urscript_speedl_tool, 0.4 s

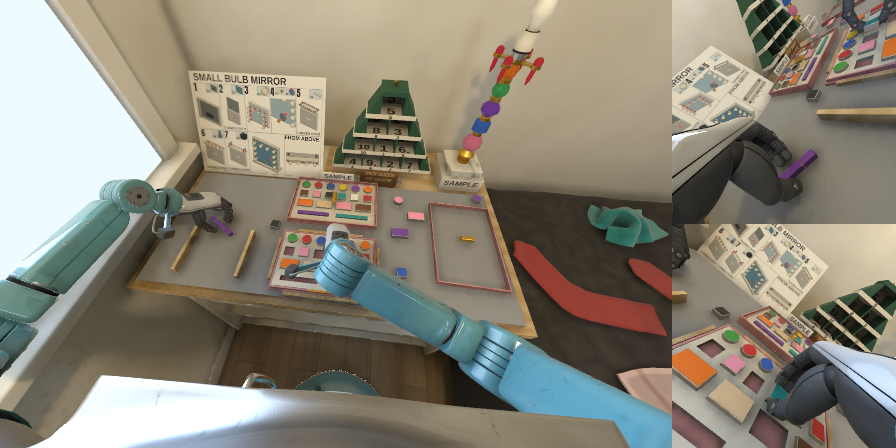R -7 523 291, -7 99 12, 12 -11 99, 20, tips 16 30 124, 21 65 125, 4 65 126. L -322 534 389, 2 100 1, -63 2 -77, 29, tips 15 -25 124, 21 -69 125, 4 -69 126. Base. Head 4 54. Camera 1330, 0 81 59, 100 0 0

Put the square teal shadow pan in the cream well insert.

speedl(in_tool([-0.003, -0.001, 0.005, 0.19, -0.20, 0.01]), a=5) # right
rq_move(241) # right
set_thumb([0.000, 0.000, 0.000]) # right
set_index([0.000, 0.000, 0.000]) # right
set_middle([0.000, 0.000, 0.000]) # right
speedl(in_tool([0.000, 0.001, 0.005, 0.00, 0.00, 0.00]), a=5) # left
rq_move(177) # left
set_thumb([0.000, 0.000, 0.000]) # left
set_index([0.000, 0.000, 0.000]) # left
set_middle([0.000, 0.000, 0.000]) # left
set_base([0.000, 0.000, 0.000])
set_head([0.00, 0.00])
